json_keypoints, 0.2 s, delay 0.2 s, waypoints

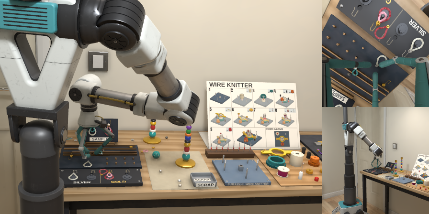R 388 -30 20, 1 -4 -100, -39 92 -4, 25, tips 0 -19 167, 16 9 167, -16 9 167. Base. Camera -911 -409 720, 94 9 -33, 12 -99 7
{"arm": {"points": [387.0, -25.4, 139.5, 397.0, -50.6, 20.5, 379.5, -9.6, 18.7], "thumb": [0.0, -18.7, 167.3], "index": [16.0, 9.4, 167.1], "middle": [-16.3, 9.3, 166.9]}, "base": [0.0, 0.0, 0.000]}

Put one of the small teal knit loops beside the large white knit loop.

{"arm": {"points": [466.0, -38.9, 133.0, 470.9, -66.8, 14.2, 463.1, -22.5, 12.0], "thumb": [0.0, -18.5, 166.7], "index": [16.4, 9.6, 167.3], "middle": [-16.8, 9.4, 167.1]}, "base": [0.3, -0.4, 0.001]}
